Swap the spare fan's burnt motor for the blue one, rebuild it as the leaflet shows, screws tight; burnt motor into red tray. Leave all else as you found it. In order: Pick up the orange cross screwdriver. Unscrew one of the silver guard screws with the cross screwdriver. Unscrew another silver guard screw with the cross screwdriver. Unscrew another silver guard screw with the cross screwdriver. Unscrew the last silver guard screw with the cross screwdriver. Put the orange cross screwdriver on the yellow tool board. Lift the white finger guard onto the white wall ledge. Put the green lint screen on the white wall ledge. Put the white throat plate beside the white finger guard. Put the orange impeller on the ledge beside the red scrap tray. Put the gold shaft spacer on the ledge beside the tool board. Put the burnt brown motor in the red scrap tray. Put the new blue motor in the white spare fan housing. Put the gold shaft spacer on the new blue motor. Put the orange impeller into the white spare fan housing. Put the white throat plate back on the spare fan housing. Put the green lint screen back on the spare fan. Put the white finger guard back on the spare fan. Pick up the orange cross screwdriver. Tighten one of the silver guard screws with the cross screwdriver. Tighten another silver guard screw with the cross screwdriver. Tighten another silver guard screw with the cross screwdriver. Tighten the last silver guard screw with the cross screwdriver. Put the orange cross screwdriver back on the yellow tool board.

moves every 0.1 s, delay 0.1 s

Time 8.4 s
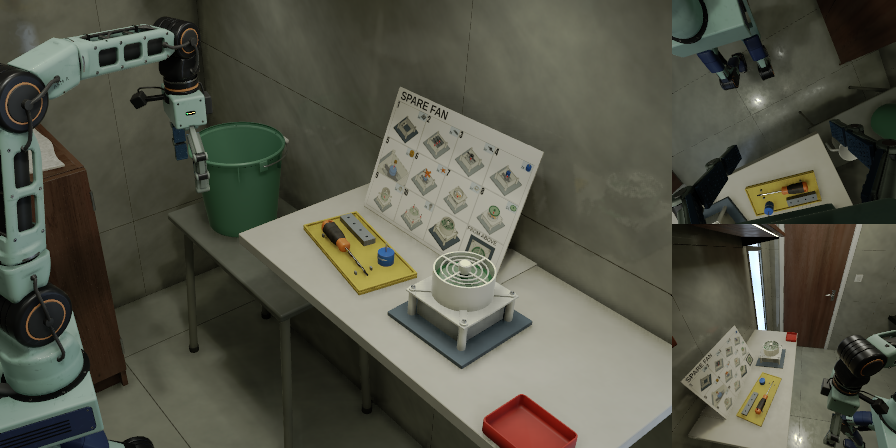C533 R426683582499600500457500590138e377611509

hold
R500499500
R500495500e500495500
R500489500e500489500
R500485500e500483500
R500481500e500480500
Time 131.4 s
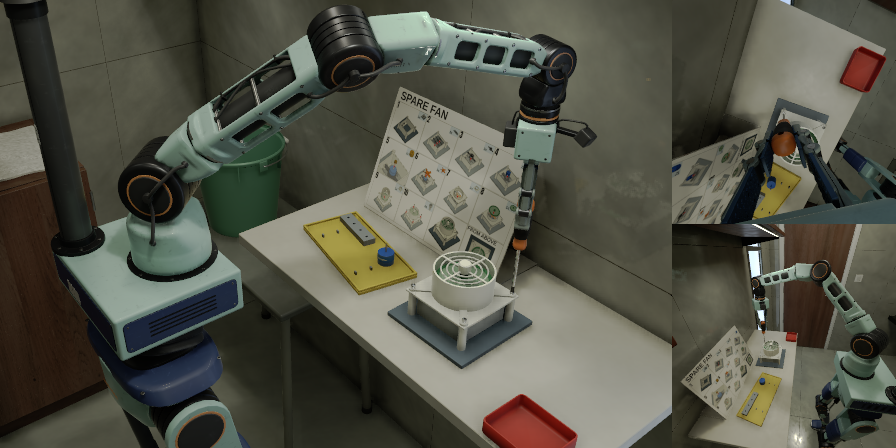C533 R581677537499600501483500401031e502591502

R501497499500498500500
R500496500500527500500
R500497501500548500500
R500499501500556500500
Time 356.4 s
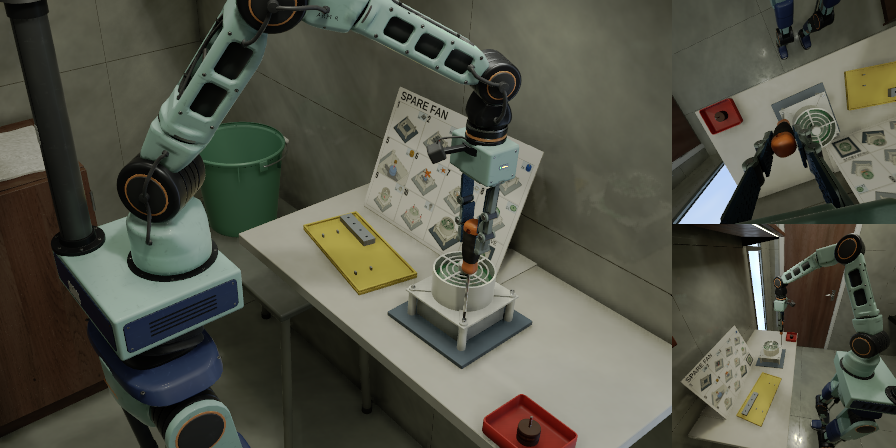C533 R556676516499600501441499581033e478569499

R499500500500445500500e501503486
R499500500500445500500
R499500499500445500500
R499500499500445500500
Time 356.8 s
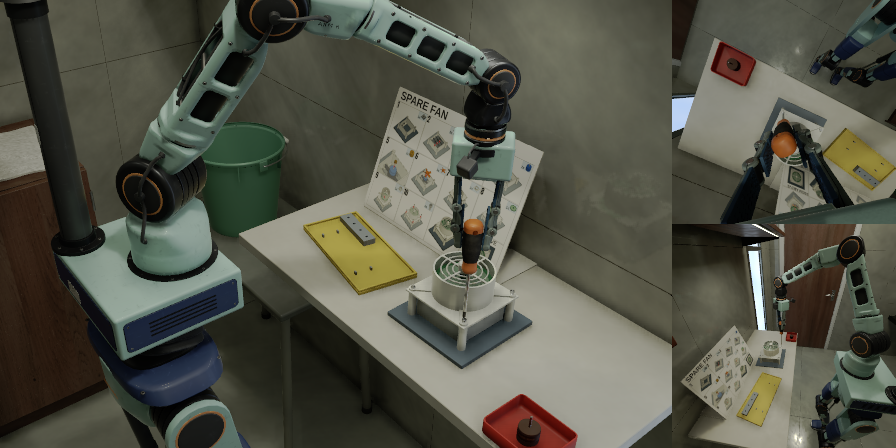C533 R556676516499600501400499509033e478571494

R499500500500446500500
R500500500500445500500e502506482
R500500499500444500500
R500500498500445500500
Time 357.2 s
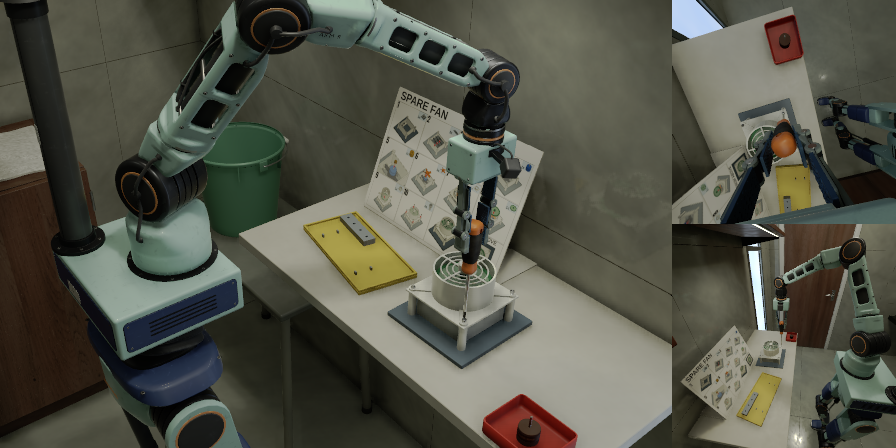C533 R555676516500600500427500432033e479573488

R500500499500445500500
R500500499500445500500
R500500499500448500500
R500500500500469500500
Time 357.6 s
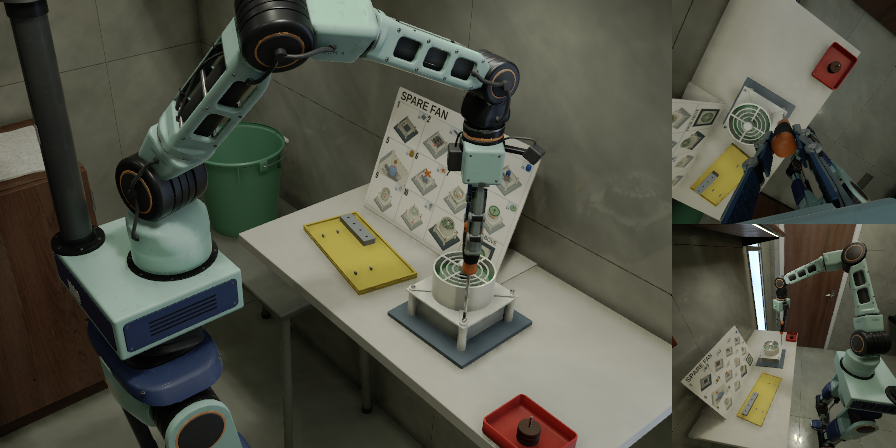C533 R555676515500600500503500400033e480576480

R500500500500489500500
hold
hold
R500503501
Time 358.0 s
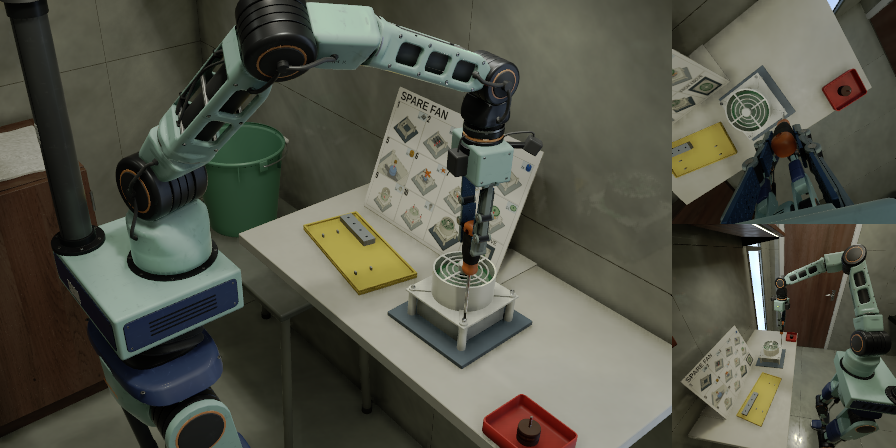C533 R555676515501600500531500405033e480577478

R500507501500504500500
R500506501500525500500e502500504
R500503500501547500500e499495512
R500503500501557501500
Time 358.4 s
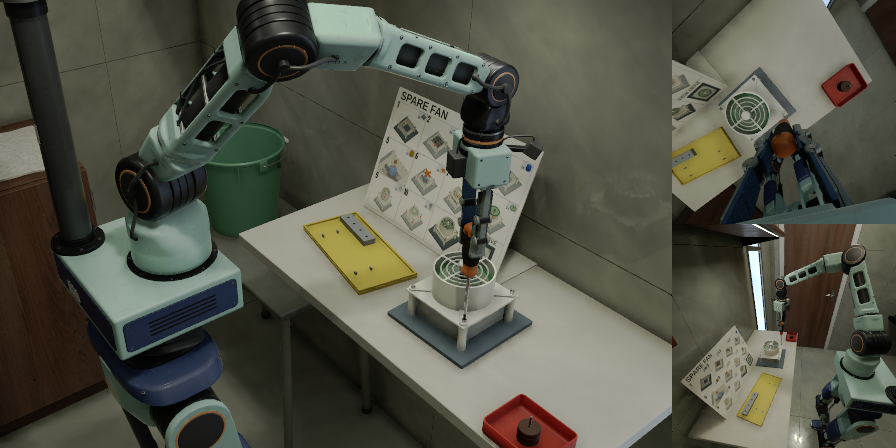C533 R555677515501600500516500401033e481577479

R500503501500560501500
R499503502499560500500
R500503502499559500500
R500503501500560501500
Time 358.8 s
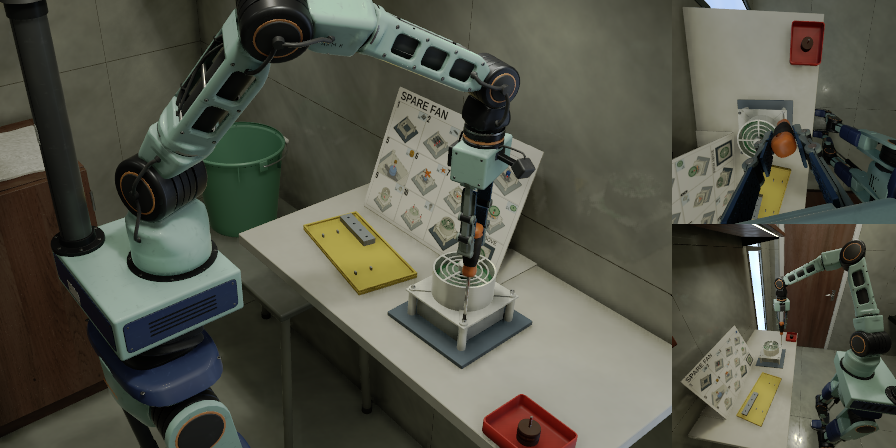C533 R555677516500600501434501425033e479573487

R501503500500560501500
R500503500500560500500e500496513
R500503501500560500500
R500503500500559501500
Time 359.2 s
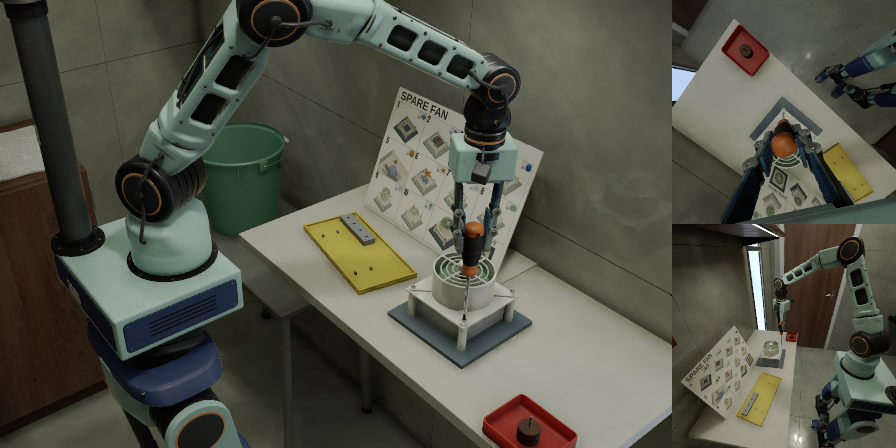C533 R556677516500600501400500505033e478571494

R501503500500559501500
R500503500500560501500
R500503500500560501500
R500503500500560501500
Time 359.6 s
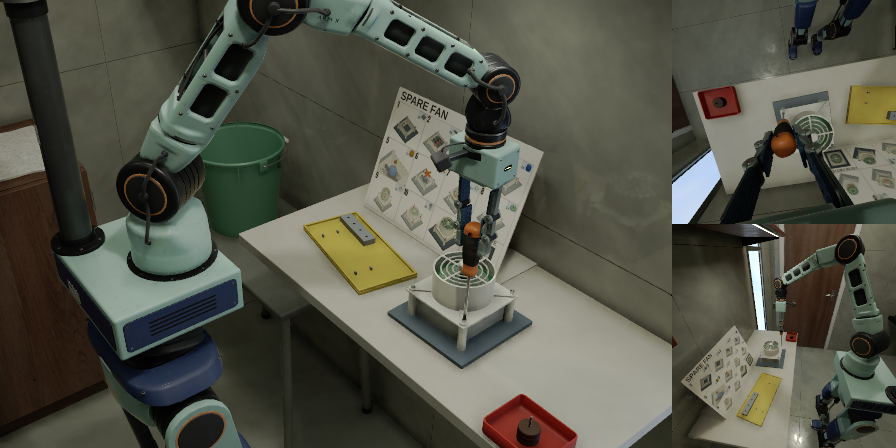C533 R556677516500600501441499581033e478570500

R500503500500560501500
R499503500500560500500e500499509
R499503500500560500500
R500503500501560500500
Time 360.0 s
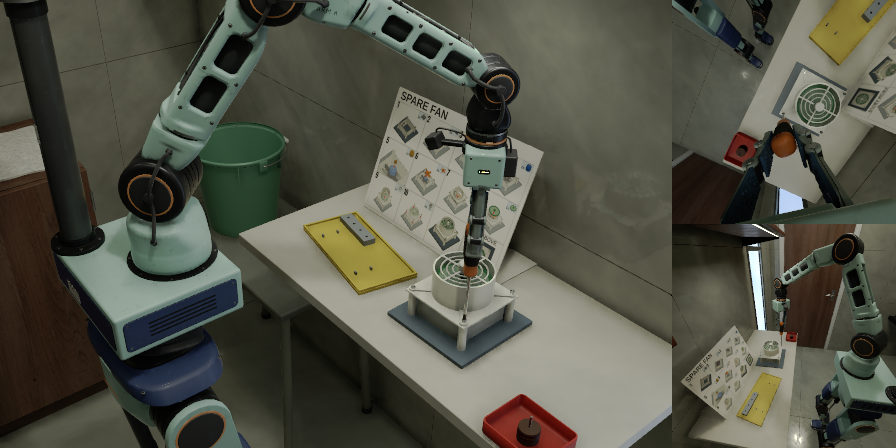C533 R556677516500600501527499596033e478569505

R500503500501559500500
R500503500501559500500
R499503500500559500500
R499503500500559500500
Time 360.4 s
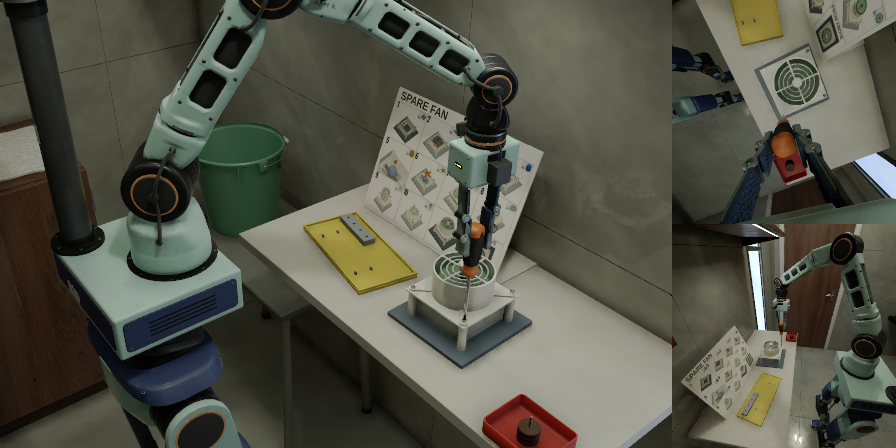C533 R556677515500600501592500539033e477568510

R499503500500559500500
R499503500500560500500e500501509
R499503500500559500500
R499503500500559500500
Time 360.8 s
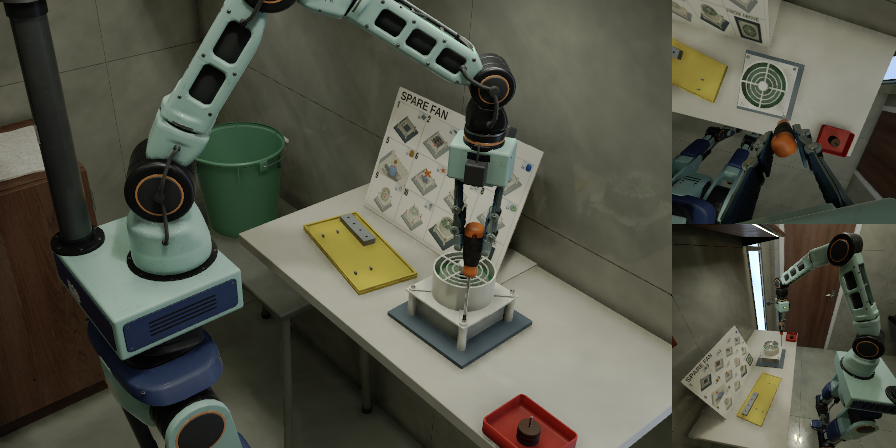C533 R556678515500600501588500452033e477568515

R499502501500555500500
R500499501500532500500
R500495500500502500500
R500495499500473500500
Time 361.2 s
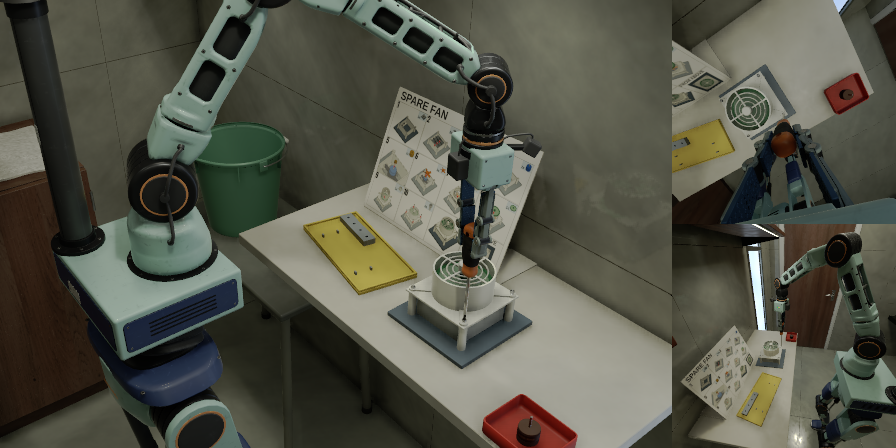C533 R556678515500600500535500406033e476568519

R501498499500453500500
R501500500500444500500
R501500500500442500500
R501499500500442500500
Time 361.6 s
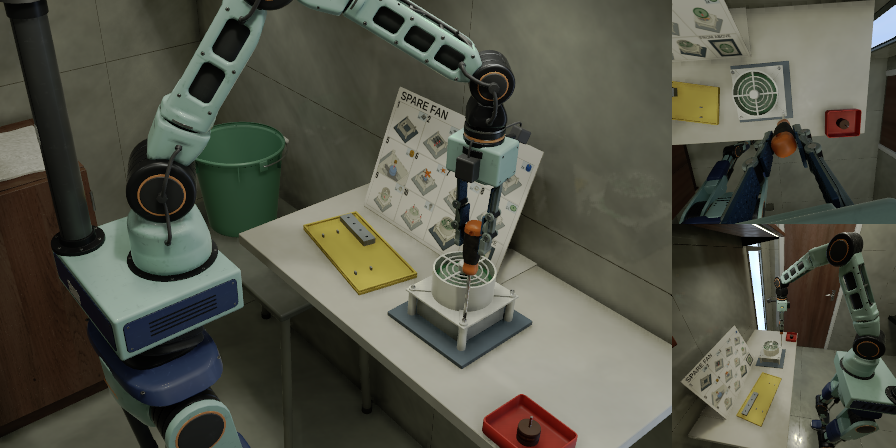C533 R556676515500600500582500443033e476568516

R501499500500442500500e501500486
R501500501500442500500
R500500501500442500500
R500500501500442500500
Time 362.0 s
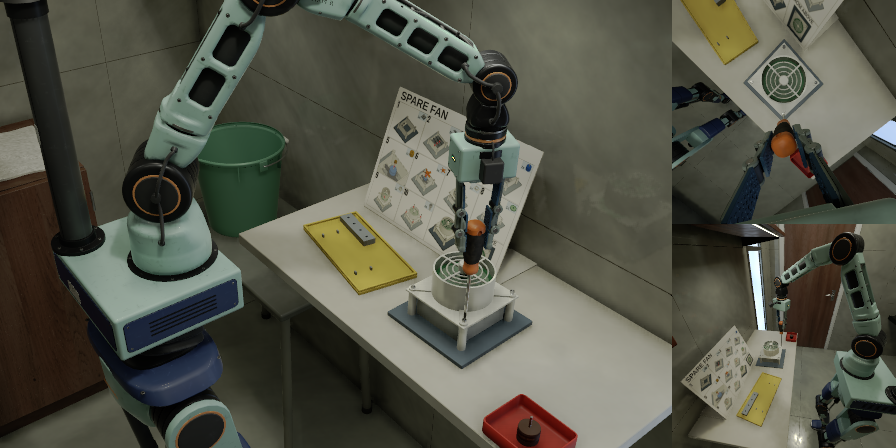C533 R556676515500600501596499528033e476568511

R500500501500443500500
R500500501500443500500
R500500501500442500500e502502486
R499500500500442500500
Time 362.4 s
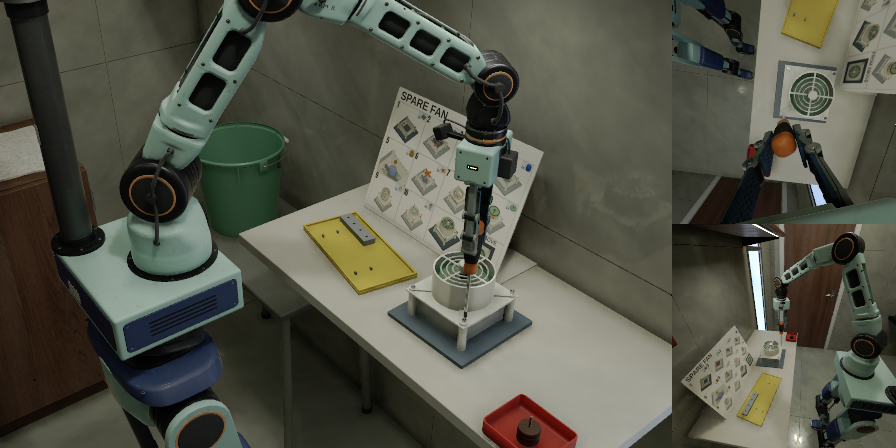C533 R556676516500600501539499592033e477568507

R499500500500442500500
R499500501500443500500
R499500501500443500500
R499500500500441500500
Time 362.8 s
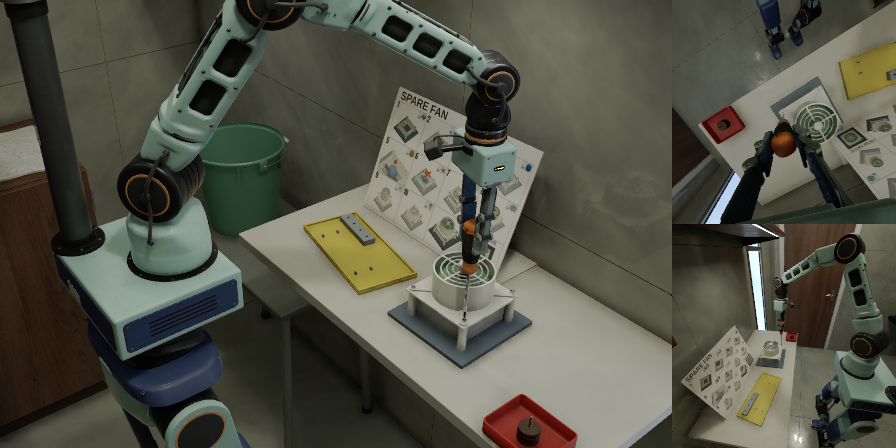C533 R556676516500600501453498588033e477569501

R499500500500442500500e502503486
R499500500500443500500
R499500499500442500500
R499499500500442500500
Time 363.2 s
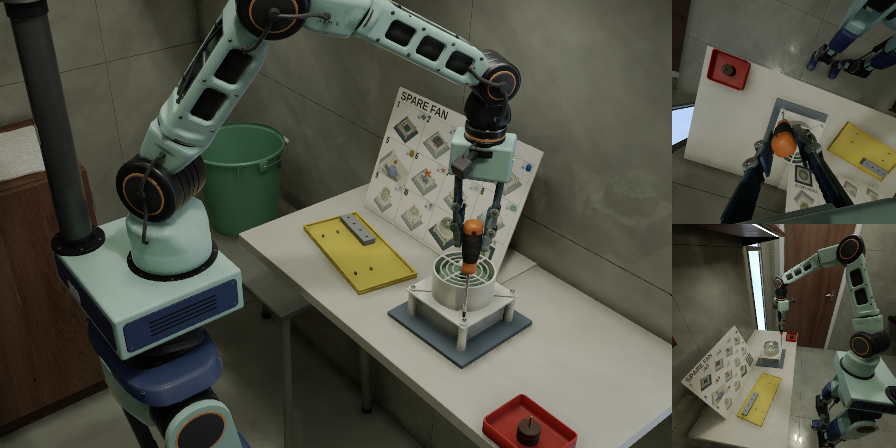C533 R556676516499600501402499519033e478570495

R499499500500442500500
R500500499500443500500e502506482
R500501499500442500500
R500500499500442500500
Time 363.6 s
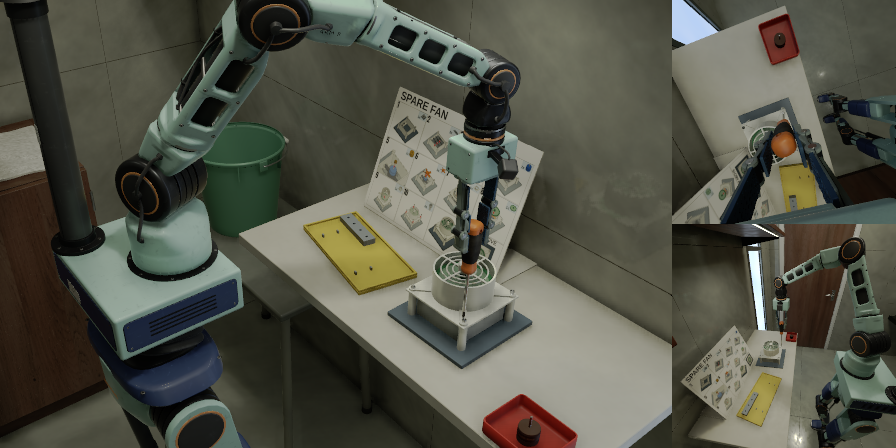C533 R555676516499600500423500436033e479572489

R500500499500442500500
R500500499501442500500
R501500499501446500500
R501500499500466500500
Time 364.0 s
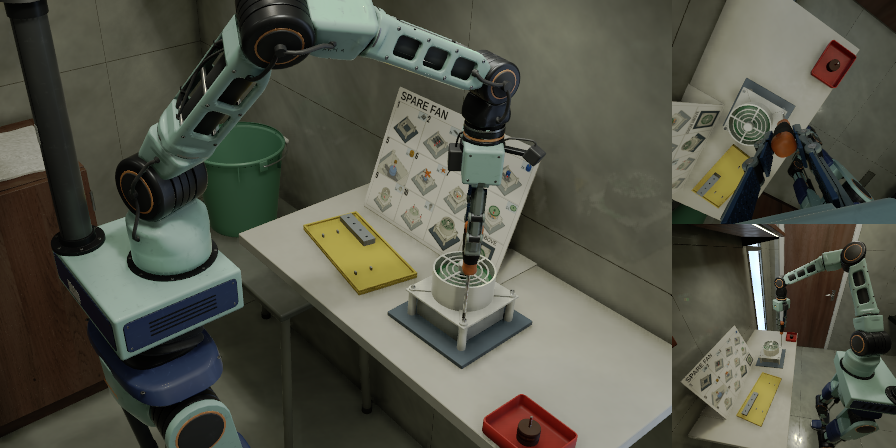C533 R555676515500600501501501400033e480575482

hold
R499500501500498500500
hold
hold
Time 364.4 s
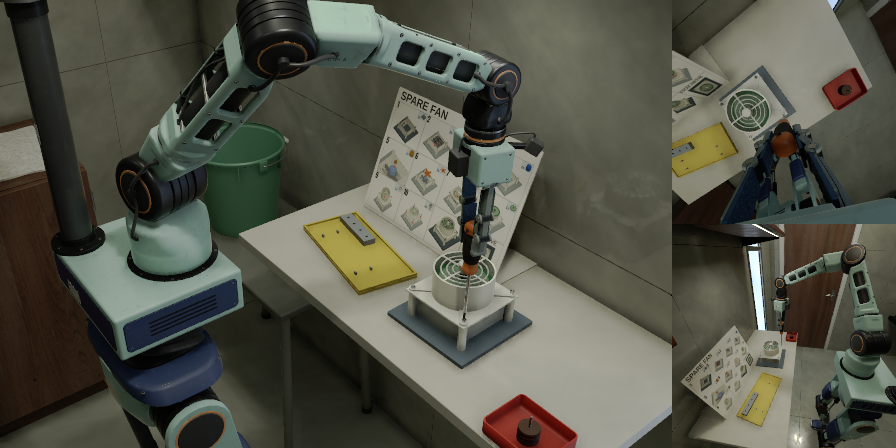C533 R555676515500600501531501405033e480577479

R501503500
R501507500500505500500
R500505500500525500500e500498504
R499503500500547500500
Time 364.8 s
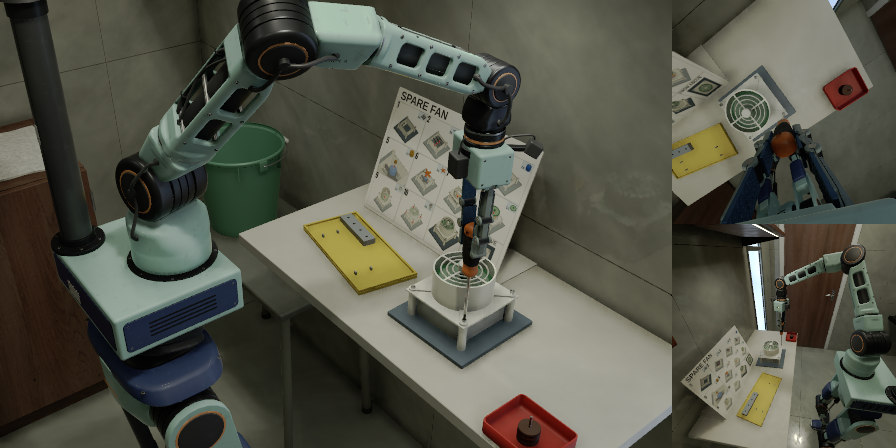C533 R556677515500600501528501404033e481577479

R499503501500557500500
R499503501500559500500
R500503502500560501500
R500503501500560501500
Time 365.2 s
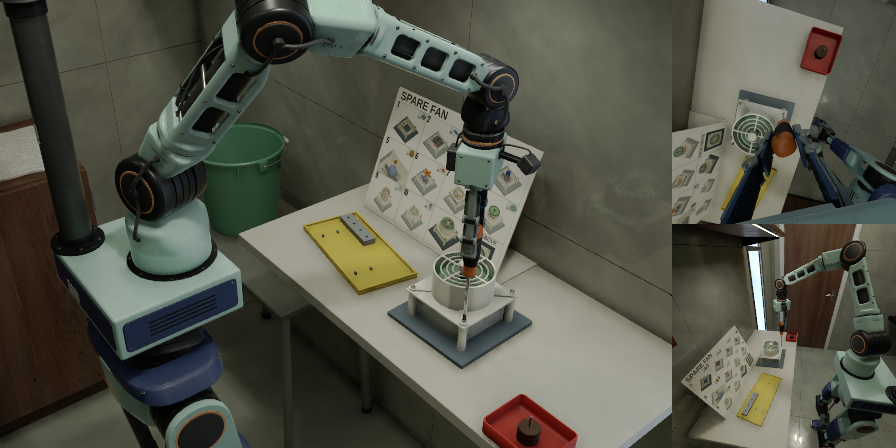C533 R555677515500600501452501412033e479573486

R500503501500559501500
R500503501500559500500
R500503501500560500500
R501503500500560501500e501499512
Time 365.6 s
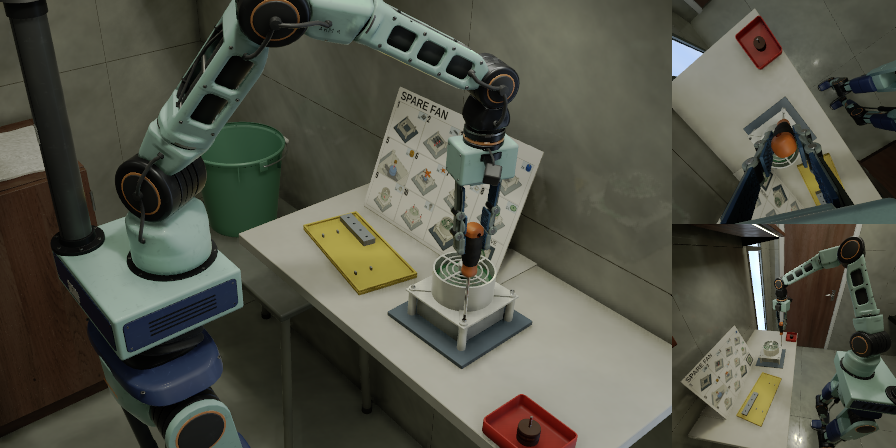C533 R555677516500600501402500482033e478571493

R501503500500559501500
R501503500500559501500
R500503500500560501500
R500503500500559501500
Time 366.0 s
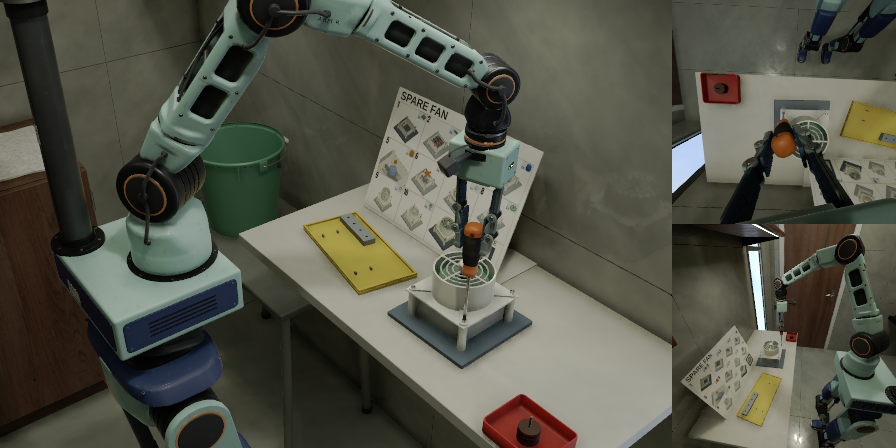C533 R556677516500600501425499566033e478570499

R500503500500560500500
R499503500500559500500
R500503500501560501500e500499508
R500503500501560501500
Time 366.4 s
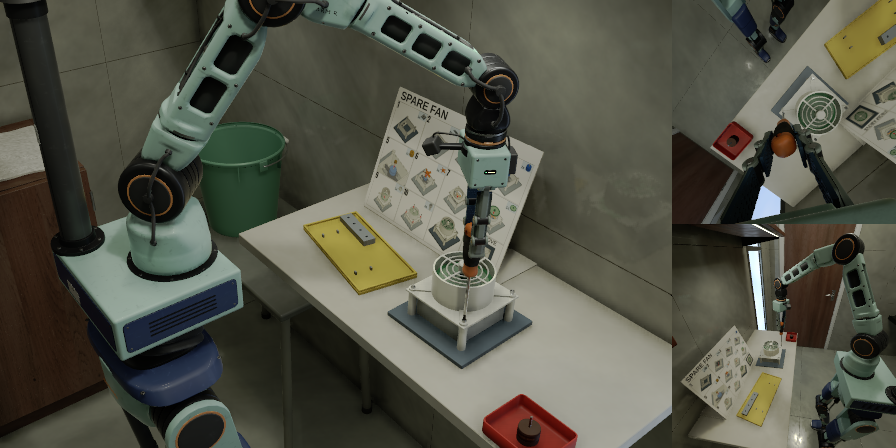C533 R556678516500600501504499600033e478569505

R500503500501559500500
R499503500500559500500
R499503500501560500500
R500503499501560500500
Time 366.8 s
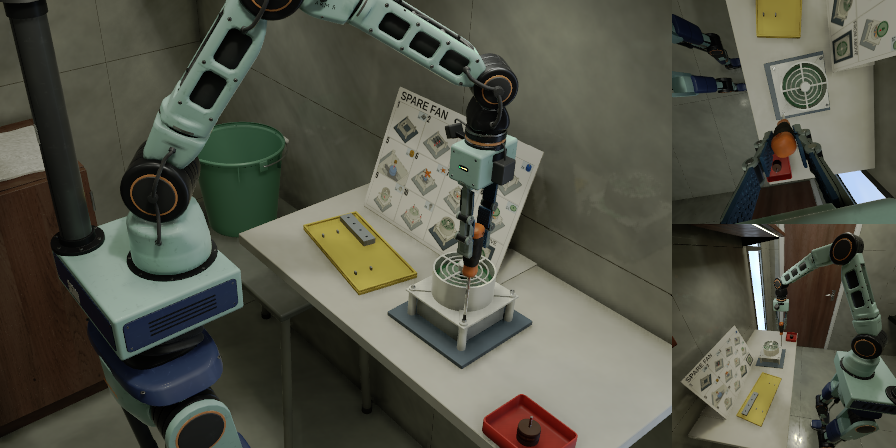C533 R556678515500600501581500559033e477569510

R500503500500559500500
R499503500500560500500
R499503500500559500500e499500509
R499503500500559500500
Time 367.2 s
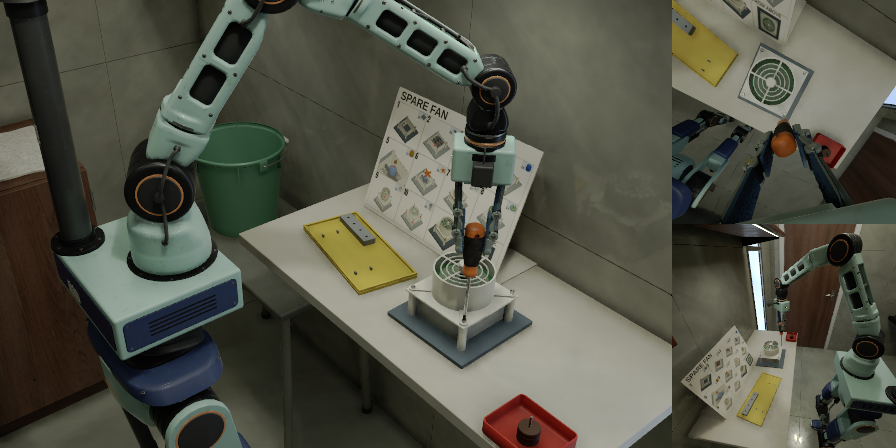C533 R556678515500600501596500473033e477568515

R499503500500559500500
R499502501500555500500
R499499501500531501500
R500495500500503501500
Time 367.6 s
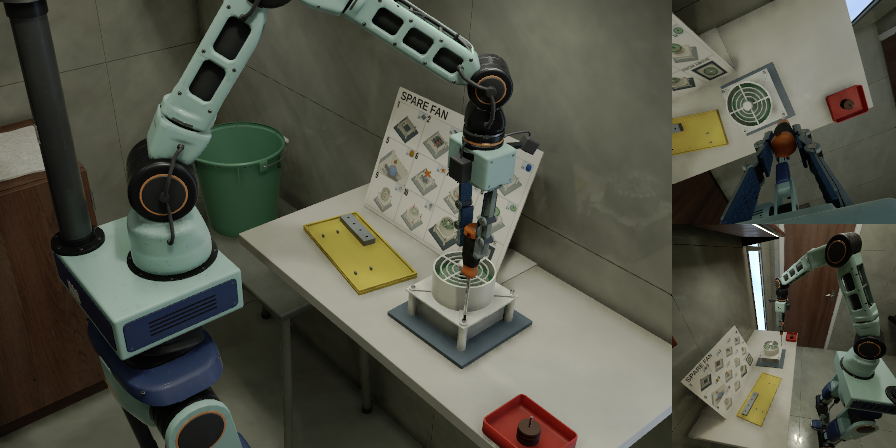C533 R556678515501600500542500409033e476569520

R500495500500473500500
R500497499500452500500
R501500499500444500500
R502500500500443500500
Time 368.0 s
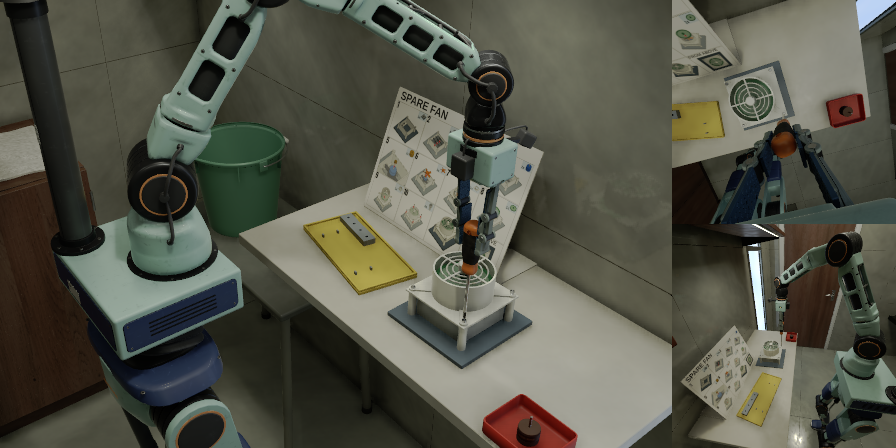C533 R555676515500600500569500427033e476568518

R501499500500442500500e501500485
R501499501500443500500
R501500500501443500500
R500500501501442500500
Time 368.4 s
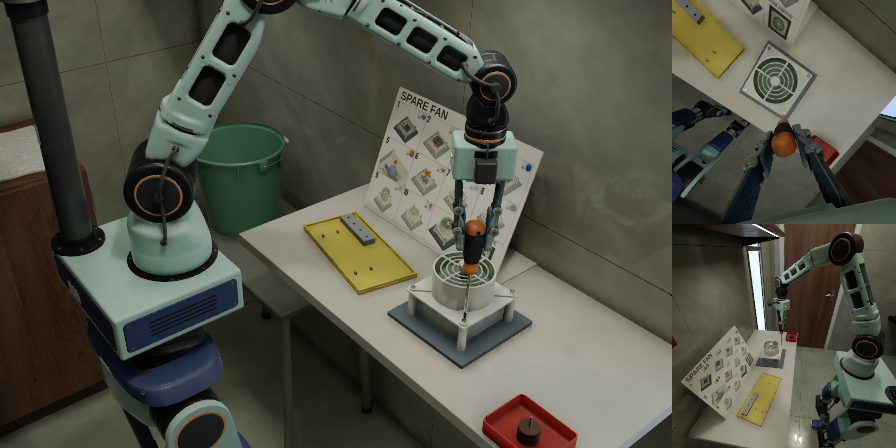C533 R556676515500600501600500506033e476568513

R500500501500442500500
R500500501500442500500
R500500501500442500500
R500500500500442500500
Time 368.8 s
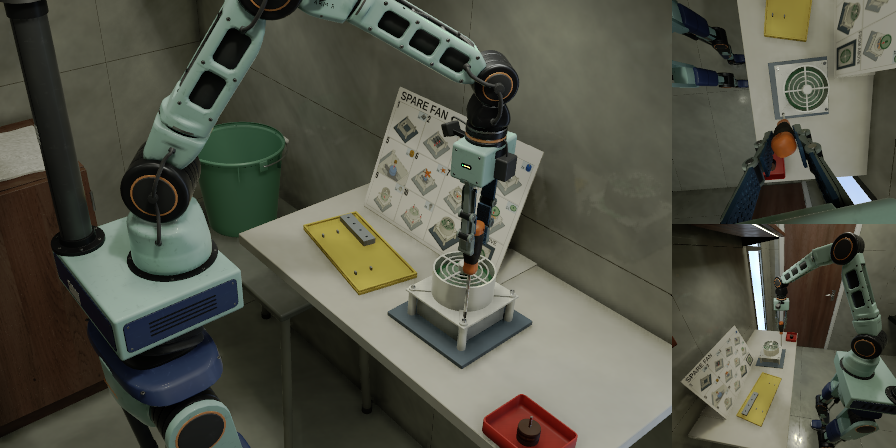C533 R556676516500600502558499581033e477568508

R499500501500442500500e501501487
R499500501500442500500
R499500500500442500500
R500500500500442500500
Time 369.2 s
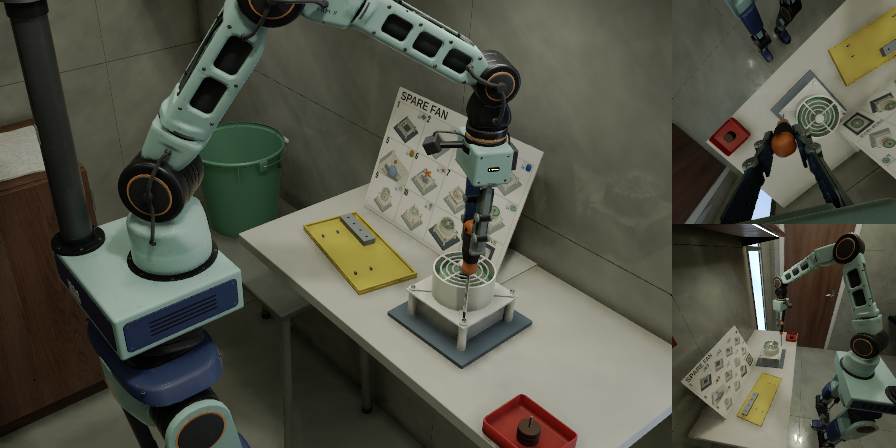C533 R556676516499600501473498596033e477569503

R500500501500442500500
R499499500500443500500e500502486
R499500500500443499500
R499500499500442500500
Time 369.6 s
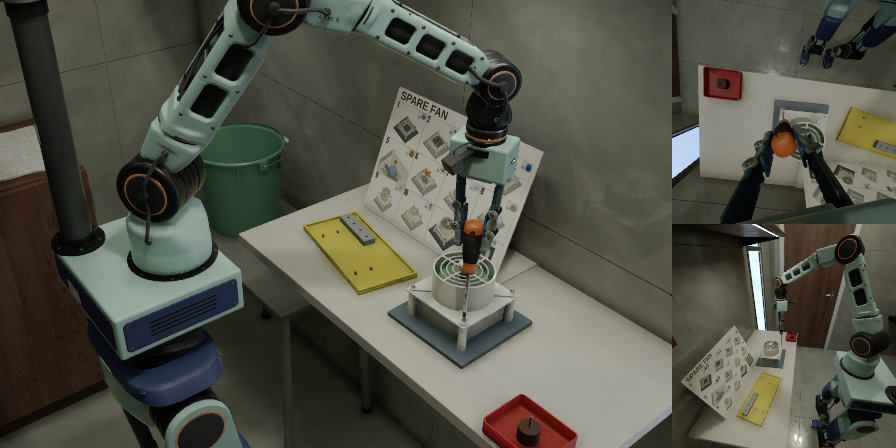C533 R556676516499600501409499540033e478570498

R499500500500442500500
R499500499500442500500
R499500499500442500500e501505483
R500500499500442500500
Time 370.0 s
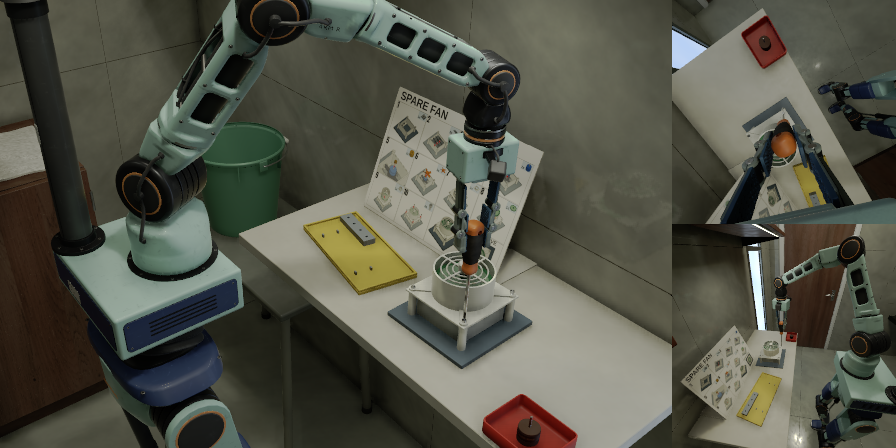C533 R555676516500600500411500454033e478571492

R500500499500442500500
R500500499500443500500
R500500499500442500500
R500500499500446500500e505512477
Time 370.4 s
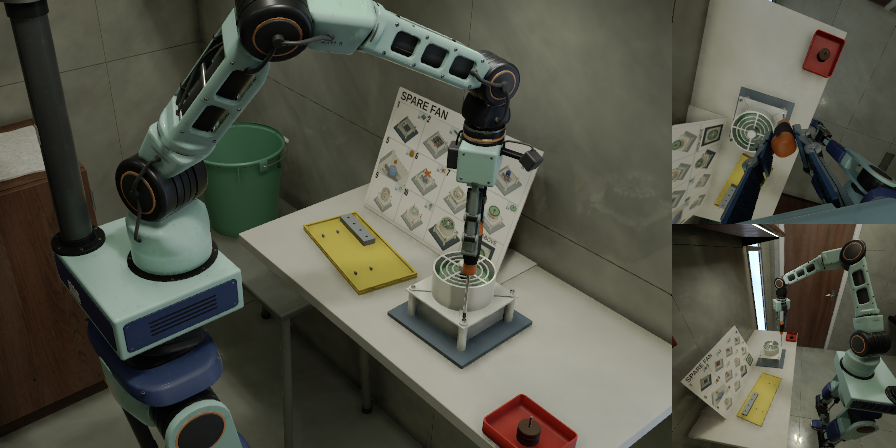C533 R555676515500600500479500402033e479574485

R501500499500466500500
R501500499501489500500
hold
R499499501500500500500
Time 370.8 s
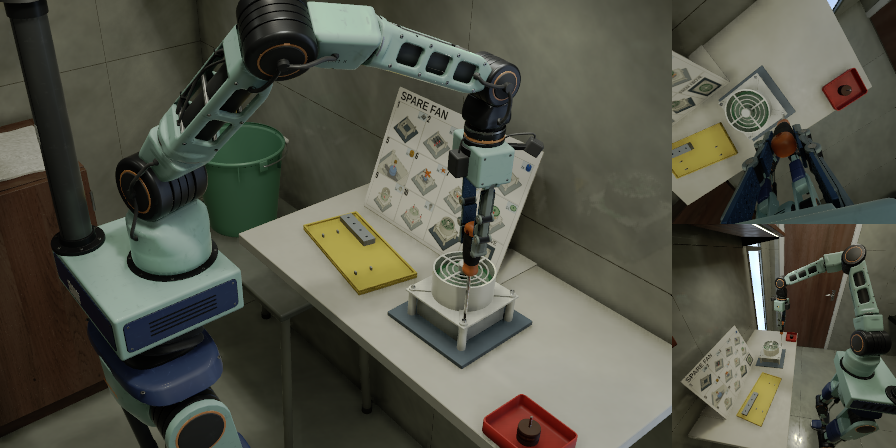C533 R556676515500600501531501405033e480577478

R499500500
R500504500
R500507500500504500500
R500505500500525500500
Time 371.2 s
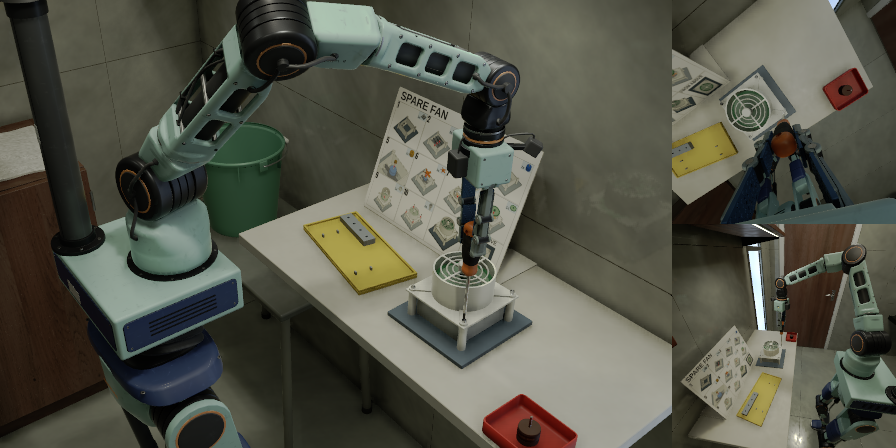C533 R555677515500600501531501405033e480577478

R499503501500547500500
R500503502499557500500
R500503502499559501500
R500503501500559501500e499495515
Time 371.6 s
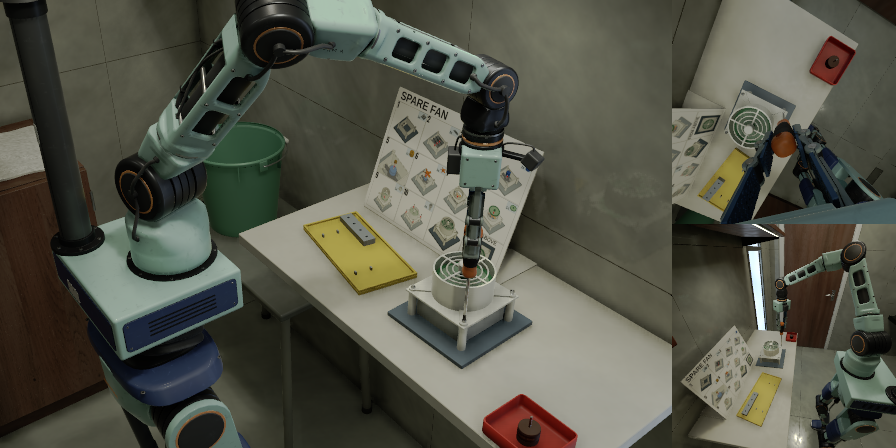C533 R555677516500600501473501404033e480574484

R500503500500560500500
R500503501500560500500
R500503501500560500500
R500503501500559501500
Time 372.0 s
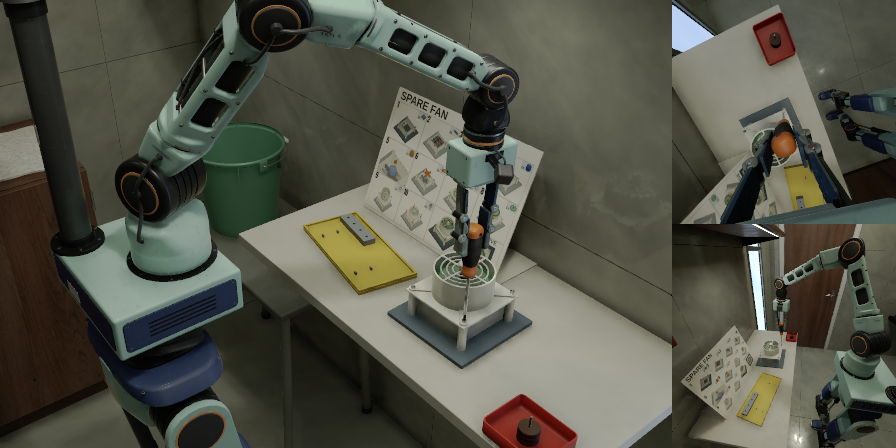C533 R555678516500600501408500461033e479572491

R501503500500559501500
R500503500500559501500
R500503500500559500500
R500503501500559500500e500499510
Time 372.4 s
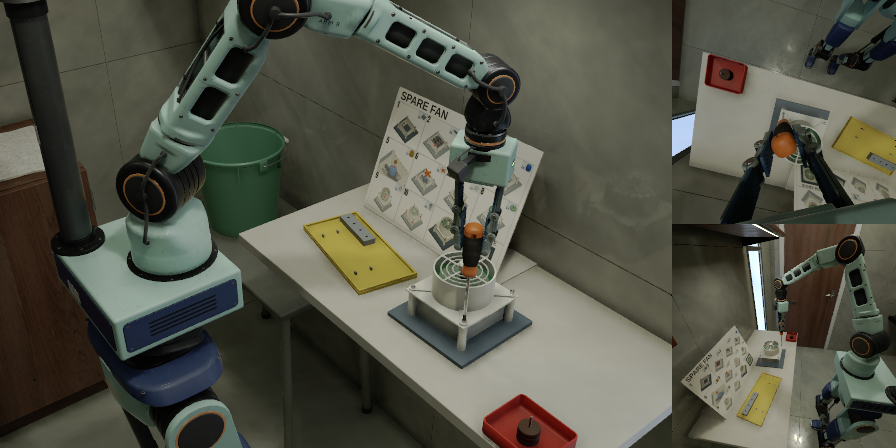C533 R556678516500600501412499548033e478570498

R500503500500560501500
R501503500501560501500
R500503500501560501500
R500503500500559500500
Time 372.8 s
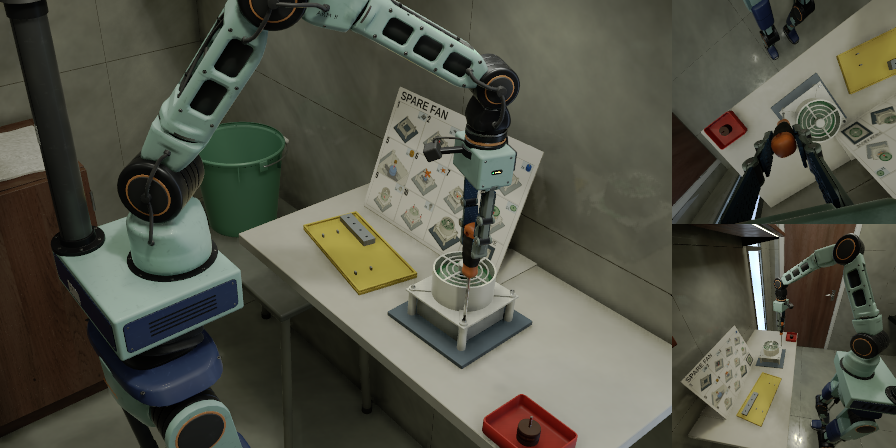C533 R556678516500600501483499598033e478569503

R499503500500559500500
R500503500501559500500
R500503500501559500500
R500503500500560500500
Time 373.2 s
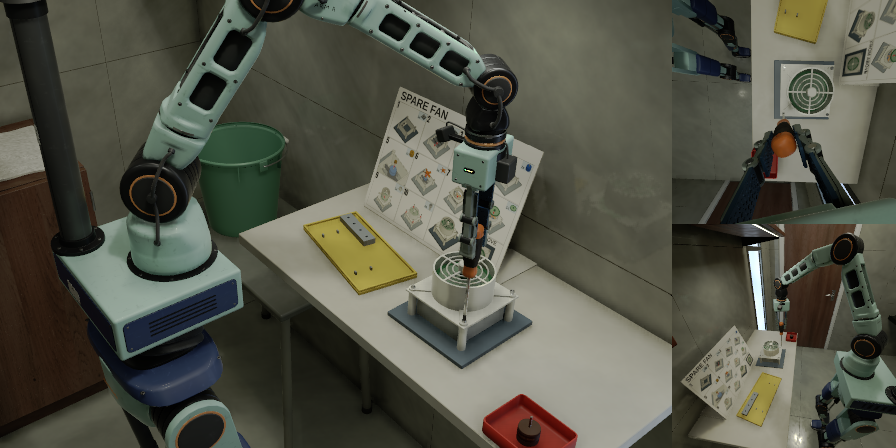C533 R556678515500600501566499575033e477569509

R499503500500559500500e500499509
R499503500500560500500
R499503500501560500500
R499503500500559500500
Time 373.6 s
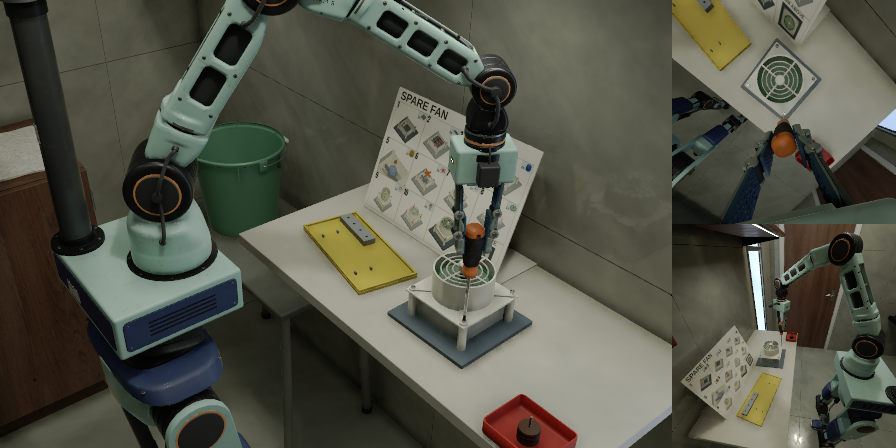C533 R556678515500600501600500495033e477568513

R499503501500559500500
R499503501500559500500
R499502501500555500500
R499499500500531500500
